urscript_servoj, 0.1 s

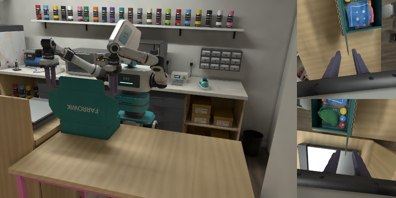R joints 134 40 -116 60 -64 110 -75, 507 -368 331, 0 0 -100, 100 2 0, 37. L joints 125 8 -96 56 -60 108 -38, 496 55 330, 0 0 -100, -100 -2 0, 36. Torso joints 329. Base. Camera 1747 619 747, -91 -25 -32, -28 96 4
servoj([2.3385, 0.7064, -2.0295, 1.0446, -1.1145, 1.9185, -1.3104]) # right
rq_move(181) # right
servoj([2.1783, 0.1394, -1.6814, 0.9852, -1.0458, 1.8788, -0.6581]) # left
rq_move(182) # left
set_torso([0.329])
set_base([0.000, 0.000, 0.0000])

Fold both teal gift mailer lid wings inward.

servoj([2.3278, 0.7298, -2.0287, 1.0882, -1.1208, 1.8943, -1.3007]) # right
rq_move(187) # right
servoj([2.1671, 0.1630, -1.6823, 1.0520, -1.0509, 1.8410, -0.6154]) # left
rq_move(200) # left
